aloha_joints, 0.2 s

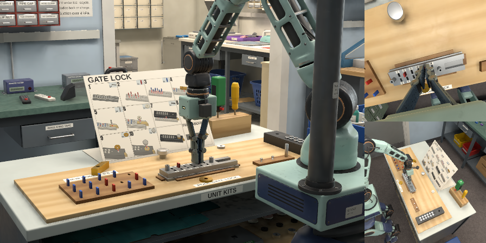R joints -36 25 -23 118 15 40 3, 430 120 936, 0 0 -100, 1 -100 0, 4. Torso joints 375. Base. Camera -841 912 1395, 84 -49 -23, -50 -86 0
[-0.624, 0.431, -0.394, 2.063, 0.261, 0.697, 0.055, 0.03, 0.375, 0.000, 0.000, 0.000]

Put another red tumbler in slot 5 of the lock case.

[-0.623, 0.432, -0.393, 2.063, 0.262, 0.695, 0.054, 0.14, 0.375, 0.000, 0.000, 0.000]
